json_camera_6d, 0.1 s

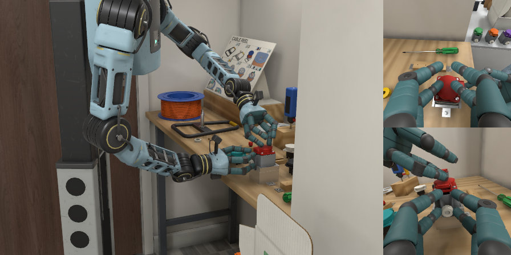R 175 94 1467, 94 -10 33, 35 38 -86, 12, tips 19 -14 131, 19 14 131, -19 17 132, -19 -16 132. L 229 35 1467, 35 75 -56, -91 13 -40, 11, tips 19 14 131, 19 -14 131, -19 -14 131, -19 14 131. Base. Camera 575, -1 -96 -28
{"right": {"position": [0.175, 0.094, 1.467], "rotation": [0.038, -0.919, -0.392, 0.347, 0.380, -0.858], "gripper": 0.012, "thumb": [0.019, -0.014, 0.131], "index": [0.019, 0.014, 0.131], "middle": [-0.019, 0.017, 0.132], "ring": [-0.019, -0.016, 0.132]}, "left": {"position": [0.229, 0.035, 1.467], "rotation": [0.228, -0.650, -0.725, -0.909, 0.125, -0.398], "gripper": 0.011, "thumb": [0.019, 0.014, 0.131], "index": [0.019, -0.014, 0.131], "middle": [-0.019, -0.014, 0.131], "ring": [-0.019, 0.014, 0.131]}, "base": [0.000, 0.000, 0.000]}

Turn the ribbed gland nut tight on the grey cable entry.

{"right": {"position": [0.180, 0.103, 1.458], "rotation": [0.250, -0.455, -0.855, 0.240, 0.884, -0.400], "gripper": 0.012, "thumb": [0.019, -0.015, 0.131], "index": [0.019, 0.014, 0.131], "middle": [-0.019, 0.009, 0.129], "ring": [-0.019, -0.009, 0.129]}, "left": {"position": [0.229, 0.040, 1.469], "rotation": [0.231, -0.645, -0.728, -0.910, 0.123, -0.397], "gripper": 0.012, "thumb": [0.018, 0.014, 0.131], "index": [0.019, -0.014, 0.131], "middle": [-0.019, -0.015, 0.131], "ring": [-0.019, 0.017, 0.133]}, "base": [0.000, 0.000, 0.000]}
